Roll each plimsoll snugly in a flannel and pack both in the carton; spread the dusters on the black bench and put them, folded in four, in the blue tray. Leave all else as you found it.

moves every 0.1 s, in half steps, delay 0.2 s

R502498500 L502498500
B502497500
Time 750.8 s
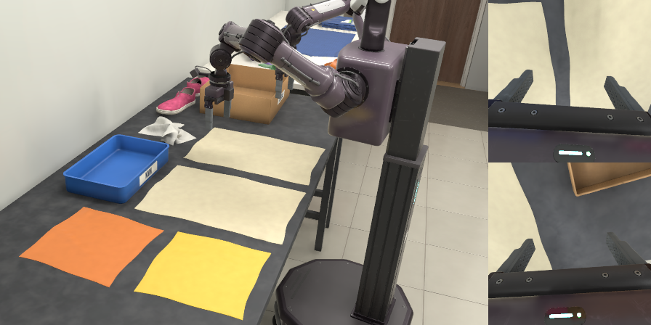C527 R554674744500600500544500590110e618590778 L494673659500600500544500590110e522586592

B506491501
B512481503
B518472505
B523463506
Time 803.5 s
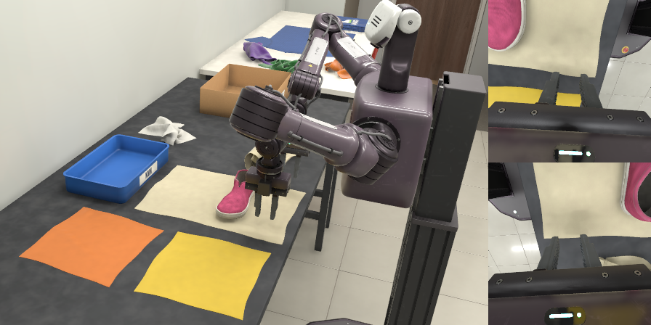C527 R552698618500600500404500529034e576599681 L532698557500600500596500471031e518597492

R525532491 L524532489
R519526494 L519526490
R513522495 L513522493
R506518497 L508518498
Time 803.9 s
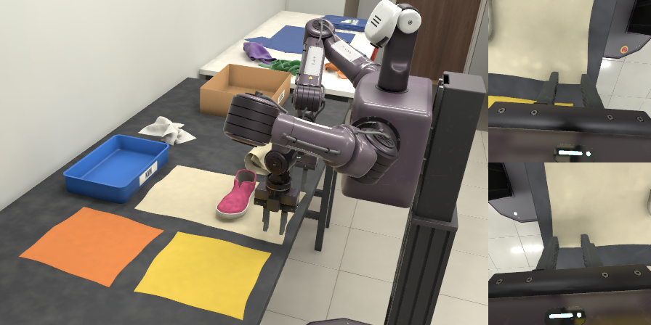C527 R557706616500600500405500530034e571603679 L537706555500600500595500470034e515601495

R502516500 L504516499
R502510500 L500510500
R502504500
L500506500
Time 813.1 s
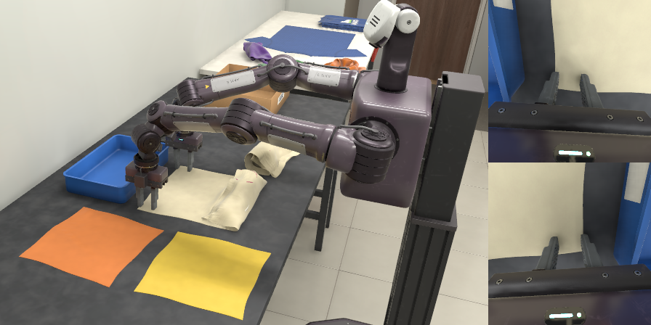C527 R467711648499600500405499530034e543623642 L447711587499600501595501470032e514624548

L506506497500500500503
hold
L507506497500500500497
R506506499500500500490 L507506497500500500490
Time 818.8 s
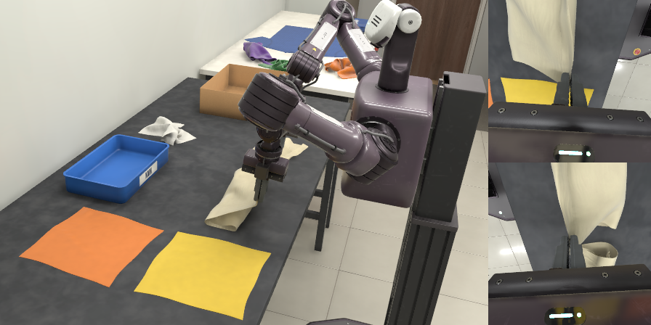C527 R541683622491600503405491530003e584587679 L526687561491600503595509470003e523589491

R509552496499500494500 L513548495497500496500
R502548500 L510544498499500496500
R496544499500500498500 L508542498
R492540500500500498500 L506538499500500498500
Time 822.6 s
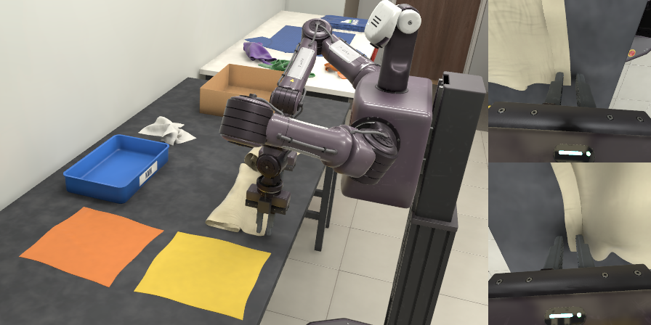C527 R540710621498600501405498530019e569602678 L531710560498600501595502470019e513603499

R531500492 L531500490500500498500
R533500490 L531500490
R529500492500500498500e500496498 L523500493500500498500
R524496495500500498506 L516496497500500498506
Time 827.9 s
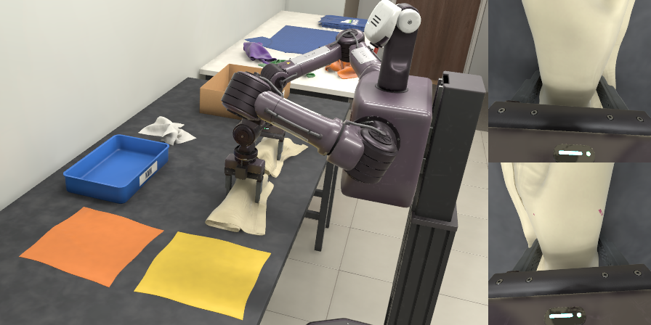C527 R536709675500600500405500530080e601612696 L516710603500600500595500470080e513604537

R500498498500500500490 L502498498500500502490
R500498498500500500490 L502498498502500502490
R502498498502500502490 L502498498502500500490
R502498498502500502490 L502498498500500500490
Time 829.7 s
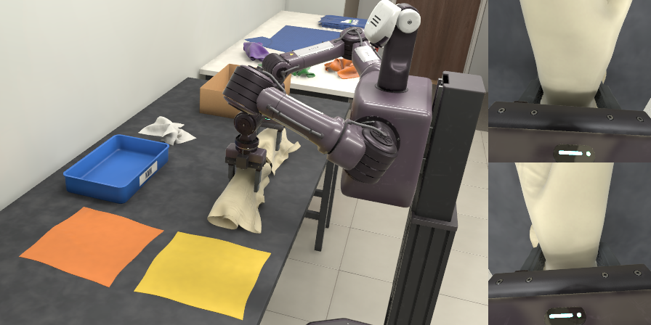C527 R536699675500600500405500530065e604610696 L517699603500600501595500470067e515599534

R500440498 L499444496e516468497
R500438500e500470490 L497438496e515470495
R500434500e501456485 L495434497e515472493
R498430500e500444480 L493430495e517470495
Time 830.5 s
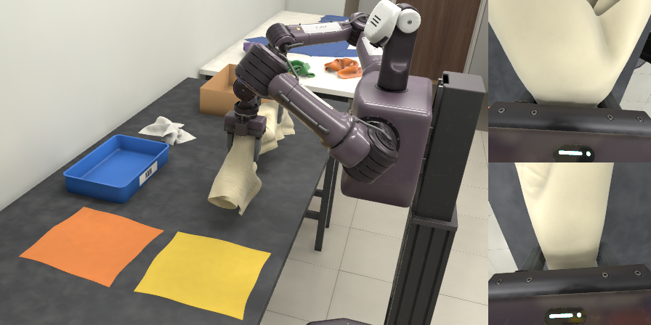C527 R536673676500600500405500530065e607596692 L514673602500600500595500470067e521585529

R500454500e498466478 L497454496e523476504
R500476498e495482487 L497476496e515486505
Le505494507
hold
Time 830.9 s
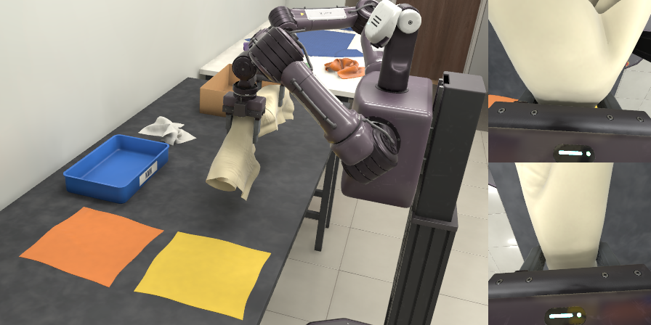C527 R535661677500600500405500530065e609586686 L513661602500600500595500470067e528576528

hold
hold
hold
hold
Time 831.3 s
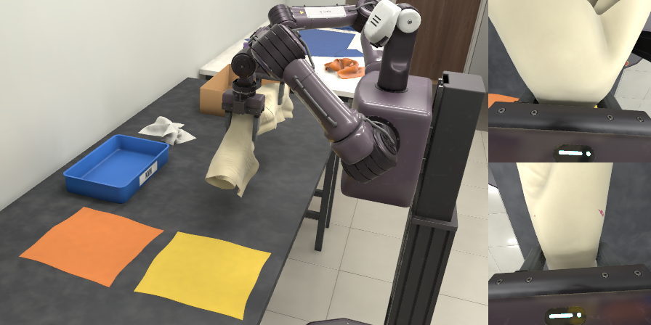C527 R535659677500600500405500530065e609585686 L512659602500600500595500470067e529576528

R503496495 L501498496
hold
hold
hold
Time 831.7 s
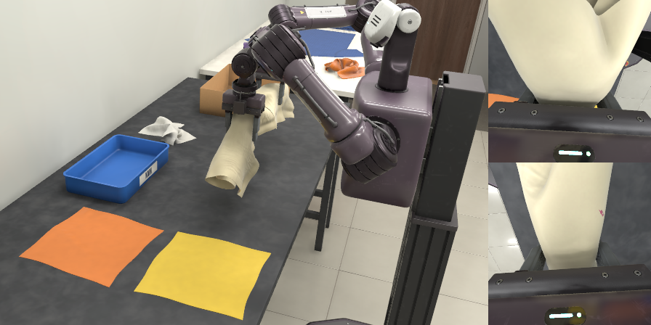C527 R535659677500600500405500530065e609585686 L513659602500600500595500470067e529576527

hold
hold
hold
hold
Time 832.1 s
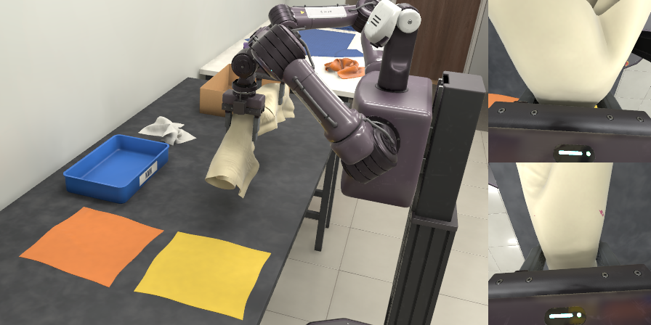C527 R535659676500600500405500530065e609585686 L513659602500600500595500470067e529576527

hold
R496498478 L499496474496498501500
R490498457502496500500 L495494452494498501500
R484496436502494500500 L489492433494496503500e509488462
R479496425500494500500 L484492419493496503500e522476455
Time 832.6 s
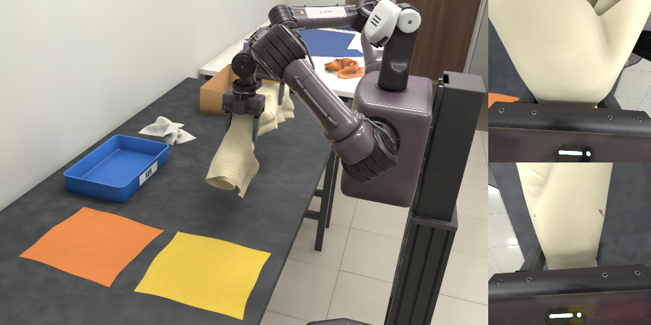C527 R535659675500600500405500530065e608585685 L512659600500600499595500470067e529575526

R481496422500494500500 L486492415493496503500e524478455
R481496422500492500500 L488490417493496503500e516486456
R479498425500492500500 L486490419491494504500e512492457
R479498423500494500500 L484492418491494504500e514494459
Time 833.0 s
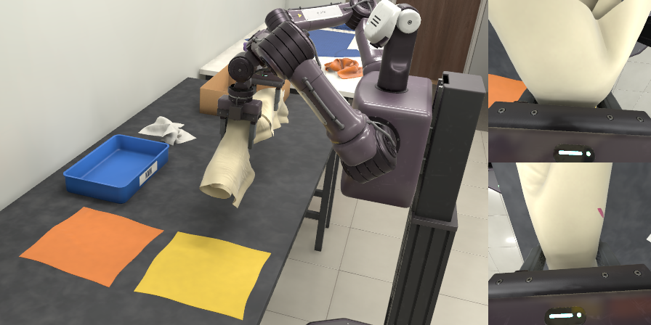C527 R530659660500600500403500525065e601581682 L509658584498600495596501473067e532571516

R479498423500494500500 L486492417490496502500e516494458
R479496423500494502500 L486490417492496502500e516496458
R479496423498494502500 L486492417493496503500e516496458
R481498424500494500500 L488492417491496504500
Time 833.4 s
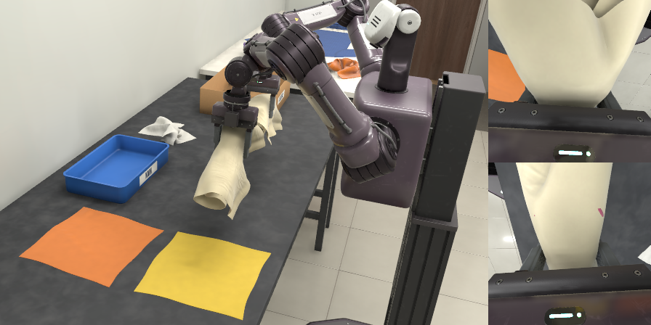C527 R525659644500600501402500520065e592578676 L505656566496599488597501476067e535570505

R479498425500492500500 L488490419491496504500
R479498425500492500500e454492454 L486492419491494504500
R479498425500494500500e458492449 L486492417491494504500
R480496427500494500500e460494451 L487490421491496504500
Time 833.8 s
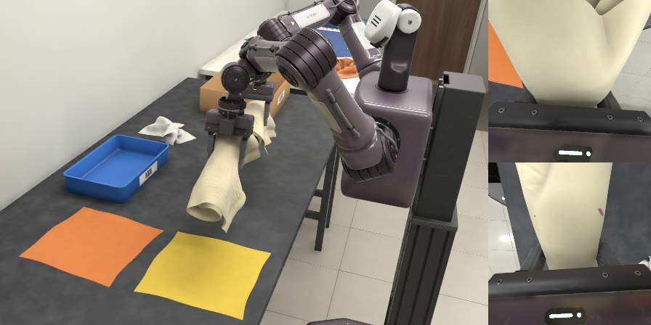C527 R520659627500600500401500515065e582576668 L502655548494598482598502479067e539570495

R485496444e468498461 L490492439493498503500
R491498463500496502500e479500474 L494494460
R499500484e487500486 L501496482496498501500
R502498498e495500495
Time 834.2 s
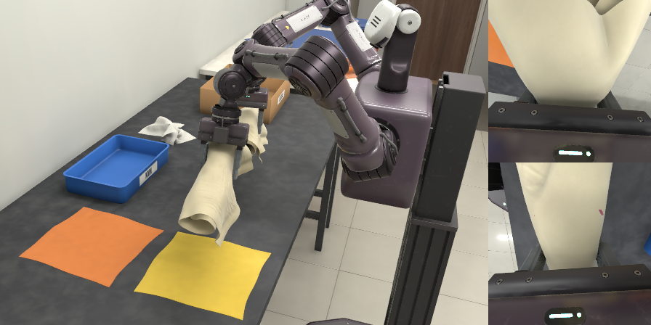C527 R515659611500600501401500511065e574575658 L498654532492597477598504482067e544571487

hold
L502496502
hold
hold
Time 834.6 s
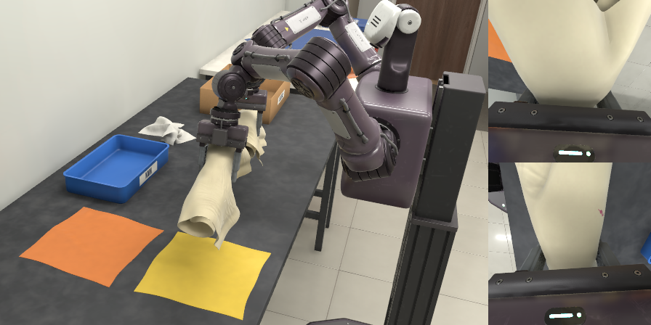C527 R515659609500600500400500510065e573575656 L498654529492597475598503483067e544571486

hold
L503498504
R503498506 L503498506
hold
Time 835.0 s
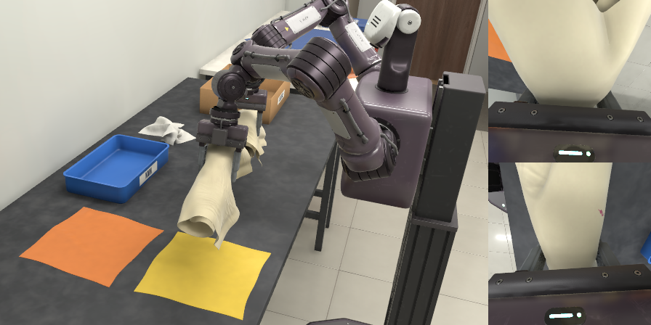C527 R514659609500600500400500510065e573575656 L498653529492597475598503483067e544571486

hold
hold
hold
B500499500
B501498500
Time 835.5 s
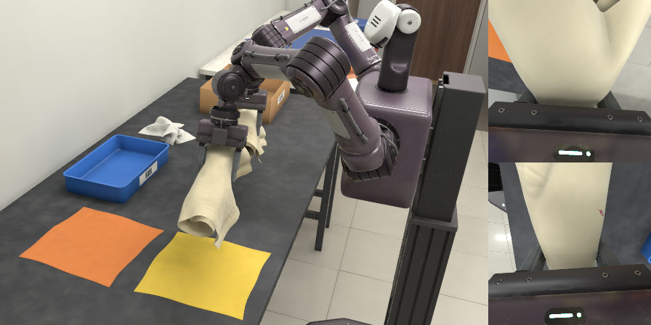C527 R514659610500600500400500510065e573575657 L498654530492597475598503483067e544571486

B501497499
B502496499
B502496499
B503495499
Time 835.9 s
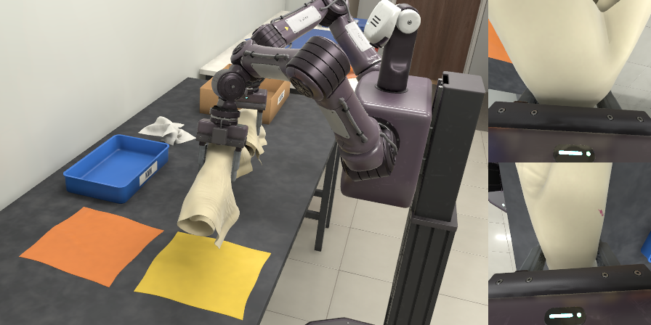C527 R514659611500600500400500510065e573575657 L498654531492597475598503483067e544571487

B503494498
B503492498
B503492498
L505496503 B504491498
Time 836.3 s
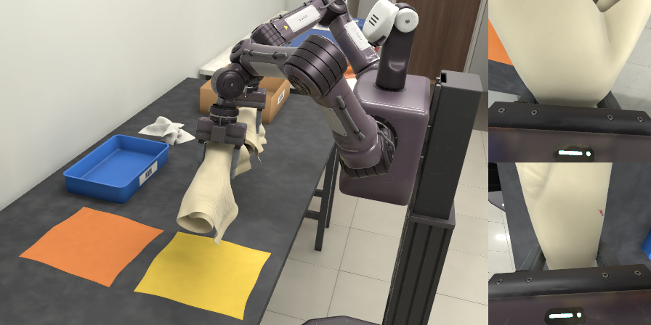C527 R514659614500600500401500510065e573575660 L497654534492597475598503482067e543571490

B505491498
B505491498
B504491498
B504491498
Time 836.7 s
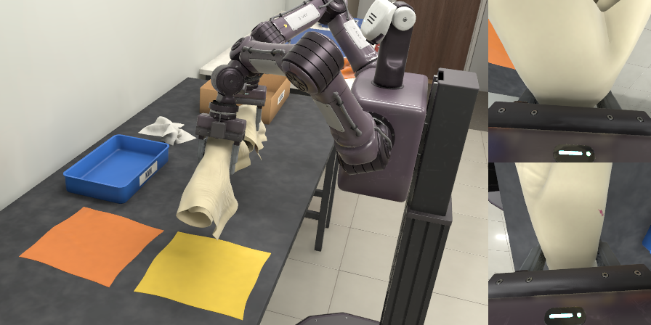C527 R514659619500600500401500511065e573575664 L497653539492597475598503482067e542571495

B504491498
B504491497
B504491497
B504491498
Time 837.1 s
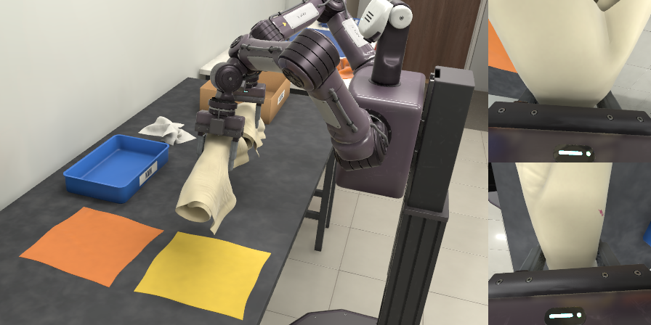C527 R514659624500600500401500511065e573575669 L496653544492597475598503481067e541571499

B504492499
B504493498
B503494498
B502495499
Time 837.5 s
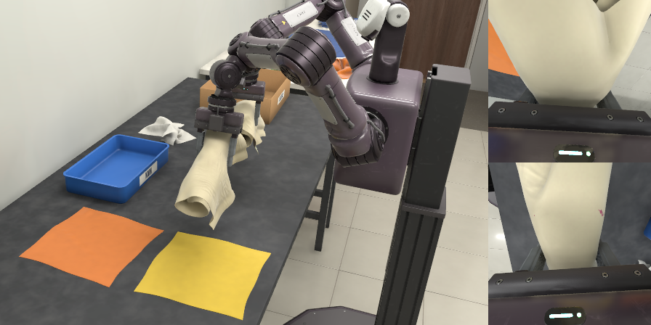C527 R514659629500600500401500512065e574575674 L495653549492597475598503480067e540571504

B502496499
B502497499
B501498499
hold
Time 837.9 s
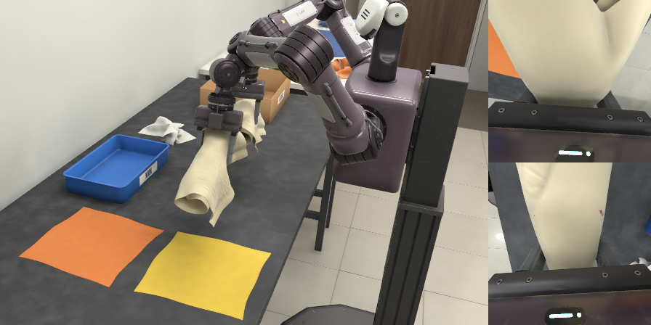C527 R514659631500600500401500512065e574575676 L495653552492597475598503480067e539571507

B500499500
hold
B501498500
B502496499
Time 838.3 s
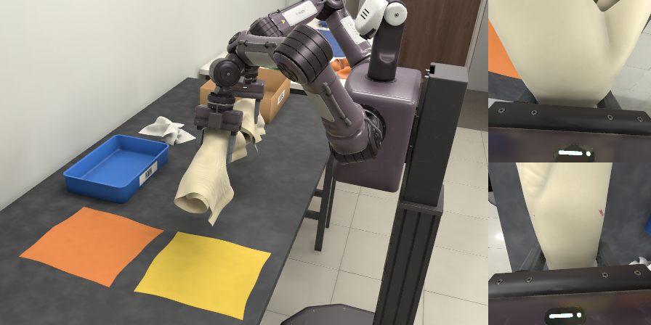C527 R514659632500600500401500513065e574575677 L495653553492597475598503480067e539571508

B502495499
B503494499
B503493498
B503493498
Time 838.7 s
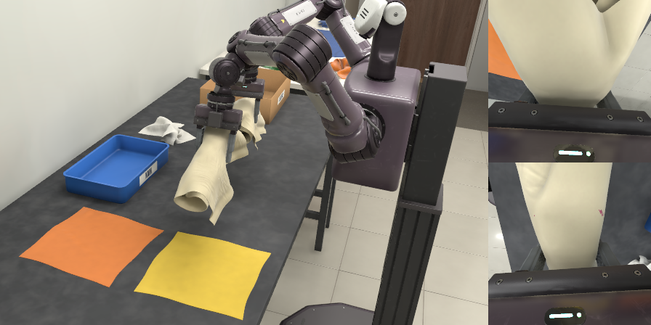C527 R513659634500600500401500513065e574575679 L494654555492597475598503480067e539571509

B504493498
B504492498
B504491498
B504490498
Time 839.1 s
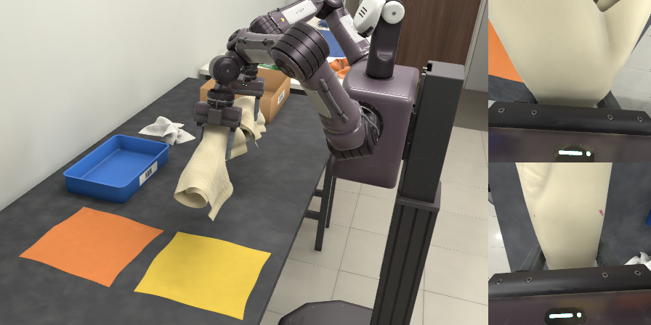C527 R513659638500600500401500513065e574575682 L494653559491597476598504479067e538571513

B505490498
B505491498
B504491497
B504491497
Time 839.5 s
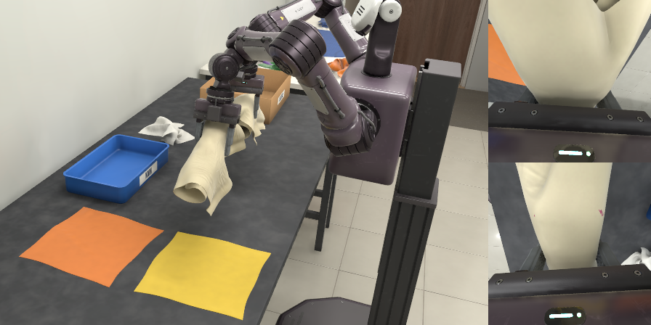C527 R513659644500600500401500514065e574575687 L493653564491597476598503479067e537571518

B504492498
B504492499
B503492498
B503493498
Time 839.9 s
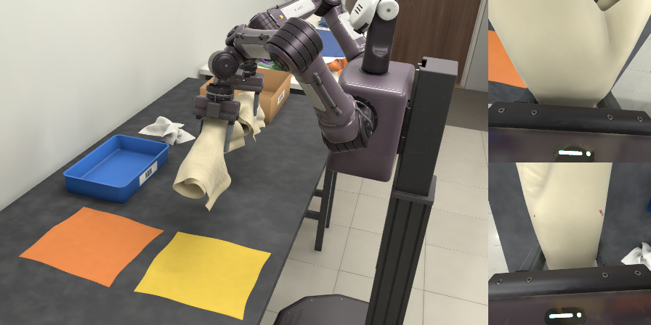C527 R513659648500600500401500515065e574575692 L493653569491597476597503478067e536571523

B503495499
B502496499
B501497499
B501497499
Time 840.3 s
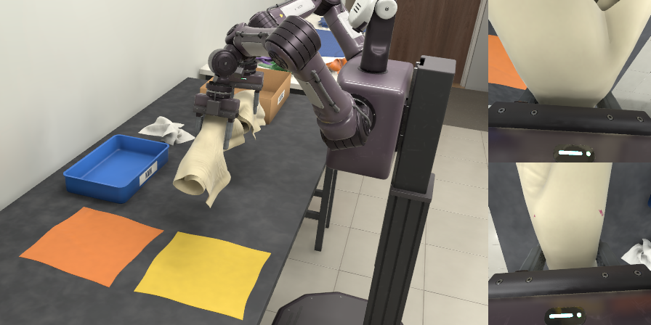C527 R513659652500600500401500515065e574575695 L492653573491597476597503477067e536571527

hold
hold
B501499500
B501498500
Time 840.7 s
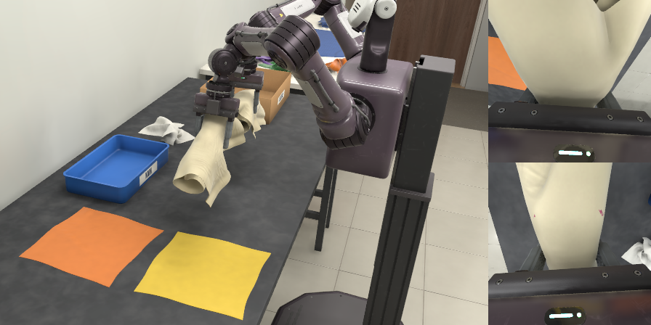C527 R513659653500600500401500515065e575575697 L492653574491597476597503477067e535571528

B501497499
B502496499
B503495499
B503494499
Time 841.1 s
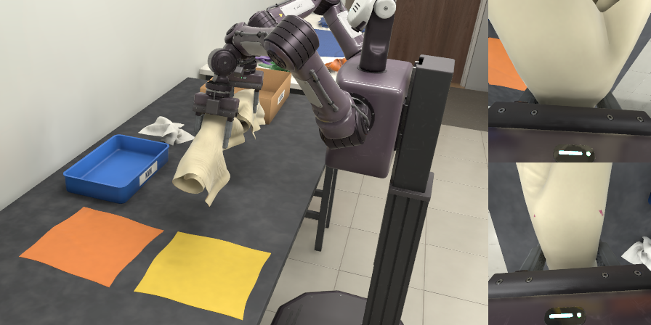C527 R513659654500600501401500516065e575575697 L492654575491597476597503477067e535571529

B503493498
B504492498
B504491498
B504491498
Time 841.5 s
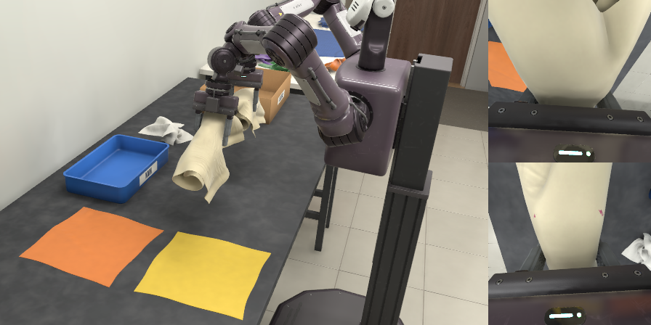C527 R513659658500600500401500516065e575575700 L492654579491597476597503477067e535571532

B504491498
B504491497
B504491497
B505491498
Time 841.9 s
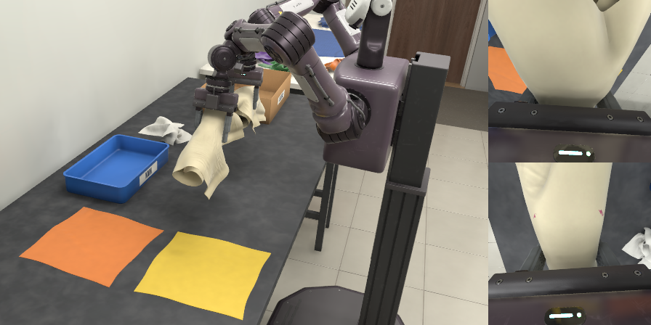C527 R513659663500600500401500517065e575575705 L491653584491597476597503476067e534571537

B505491498
B504491498
B503491498
B503492498
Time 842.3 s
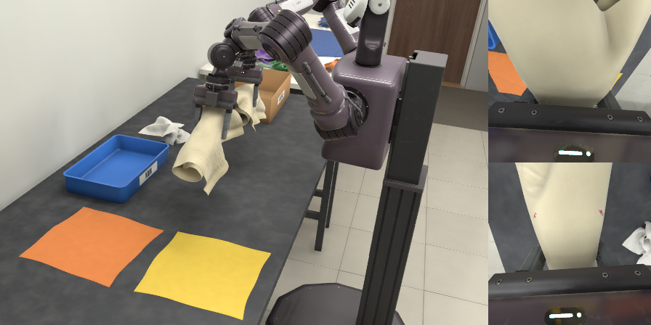C527 R513659667500600500401500517065e575575710 L491653589490597476597503475067e533571542

B504493498
B503494499
B502495499
B502496499
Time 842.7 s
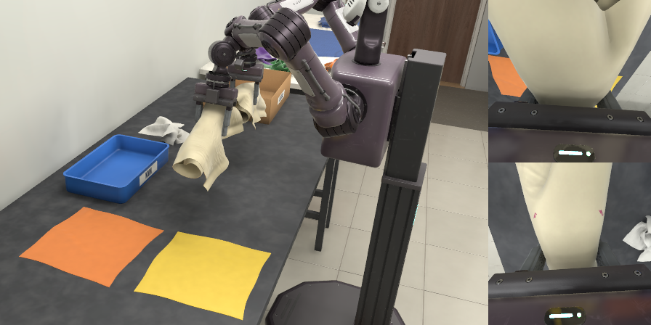C527 R514659672500600500402500518065e576575714 L491653594490597476597504475067e532571547

B502496499
hold
hold
B500500500
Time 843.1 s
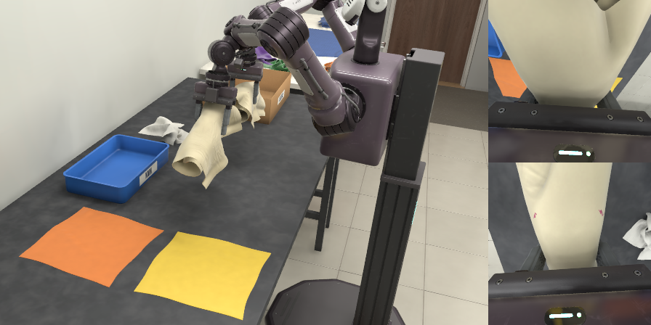C527 R513659675500600500402500518065e576575716 L490653596490597476597503474067e532571549

B501499499
B502497499
B502496499
B502495499
